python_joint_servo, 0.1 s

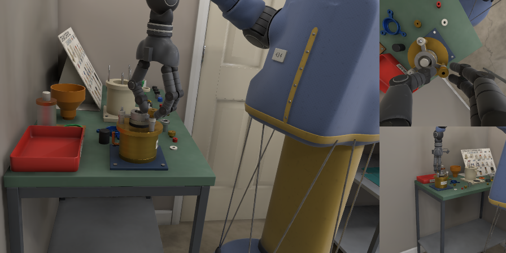R joints 122 17 -114 113 -66 23 63, 656 30 161, -1 0 -100, -52 85 0, 28, tips 0 -26 176, 15 25 178, -15 25 177. Torso joints 625. Camera 1015 742 400, -53 -78 -33, -85 52 13
arm.servo_j([2.135, 0.294, -1.983, 1.969, -1.146, 0.407, 1.097])
arm.gripper.move(0.028)
arm.move_thumb(0.000, -0.026, 0.176)
arm.move_index(0.015, 0.025, 0.178)
arm.move_middle(-0.015, 0.025, 0.177)
torso.move(0.625)

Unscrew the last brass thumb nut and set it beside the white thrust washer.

arm.servo_j([2.124, 0.297, -1.966, 1.966, -1.170, 0.407, 1.475])
arm.move_middle(-0.015, 0.024, 0.177)
torso.move(0.624)
